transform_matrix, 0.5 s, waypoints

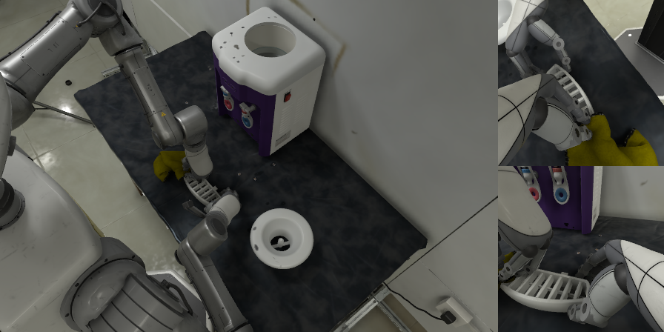R 442 -25 30, 11 56 -82, 98 -19 0, 39, tips 14 23 134, 24 77 136, 7 78 136, -12 71 131. L 454 98 56, -1 50 -86, 16 85 50, 0, tips 16 -38 135, 25 -53 135, 7 -54 137, -11 -51 131. Base. Camera 100 -424 1088, 41 32 -85, 64 -77 1
right matrix: 0.155 0.982 0.110 0.442 0.804 -0.190 0.564 -0.025 0.574 0.001 -0.819 0.030; gripper: 0.039; thumb: 0.014 0.023 0.134; index: 0.024 0.077 0.136; middle: 0.007 0.078 0.136; ring: -0.012 0.071 0.131
left matrix: -0.987 0.159 -0.009 0.454 0.133 0.853 0.505 0.098 0.088 0.497 -0.863 0.056; gripper: 0.000; thumb: 0.016 -0.038 0.135; index: 0.025 -0.053 0.135; middle: 0.007 -0.054 0.137; ring: -0.011 -0.051 0.131
base: 0.000 0.000 0.000

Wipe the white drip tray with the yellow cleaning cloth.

right matrix: 0.157 0.981 0.112 0.442 0.804 -0.193 0.562 -0.025 0.573 0.001 -0.820 0.030; gripper: 0.024; thumb: 0.013 0.041 0.130; index: 0.023 0.067 0.134; middle: 0.007 0.072 0.134
left matrix: -0.984 0.176 -0.013 0.501 0.171 0.969 0.176 0.158 0.044 0.171 -0.984 0.076; thumb: 0.020 -0.072 0.120; index: 0.019 -0.034 0.126; middle: 0.006 -0.041 0.130; ring: -0.011 -0.051 0.132
